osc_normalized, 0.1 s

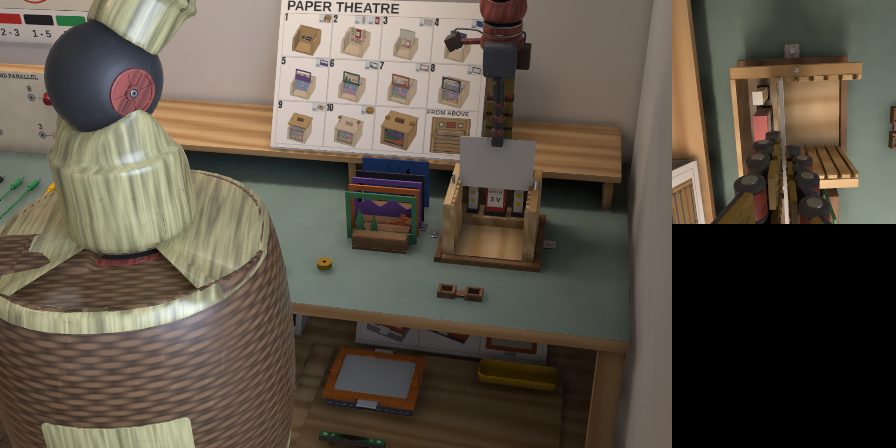R 500 -530 1004, 0 0 -100, -97 26 0, 2. Base. Camera -913 -274 1708, 85 2 -52, -1 -100 -5

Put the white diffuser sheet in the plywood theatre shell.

[0.001, -0.001, -0.069, 0.000, 0.000, 0.000, 1.00, 0.000, 0.000, 0.000]
